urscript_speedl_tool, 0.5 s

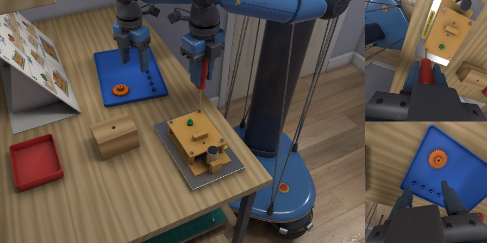R -139 614 841, 0 100 0, -84 0 55, 60. L 47 542 685, 0 100 0, -79 0 -62, 27. Base. Camera 723, 0 72 70, 100 0 0

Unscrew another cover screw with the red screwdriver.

speedl(in_tool([0.000, 0.000, 0.000, 0.00, 0.00, 0.00]), a=5) # right
rq_move(92) # right
speedl(in_tool([0.001, 0.001, 0.000, -0.01, -0.01, -1.88]), a=5) # left
rq_move(254) # left
set_base([0.000, 0.000, 0.000])
